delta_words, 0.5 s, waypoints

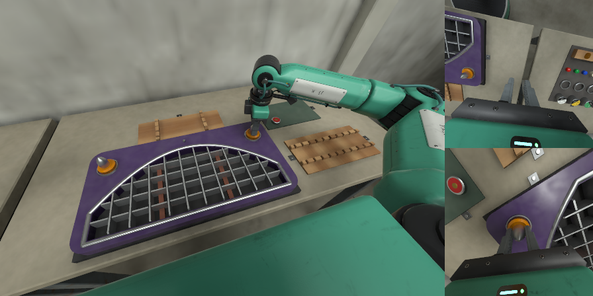R 117 418 440, -1 100 0, -5 0 -100, 27. L -566 240 126, 0 100 0, -95 0 -30, 22. Base. Head -17 50. Camera 1347, 0 77 64, 100 0 0

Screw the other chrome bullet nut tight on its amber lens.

R right 0 tipaway 0 open 15 L right 0 B500500500
